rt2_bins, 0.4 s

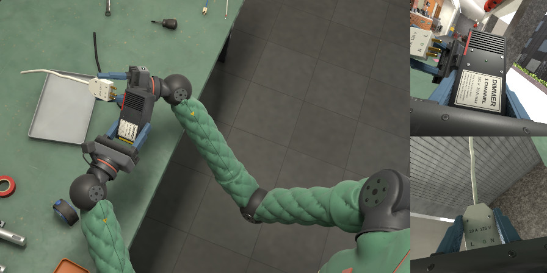R 853 -377 269, 88 40 25, -6 61 -79, 49. L 734 -294 276, -23 -97 7, -94 24 25, 65. Camera 512 276 1389, 3 -47 -88, -96 -25 9

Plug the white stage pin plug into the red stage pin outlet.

0 114 137 135 144 126 126 164 126 129 130 122 135 132 128
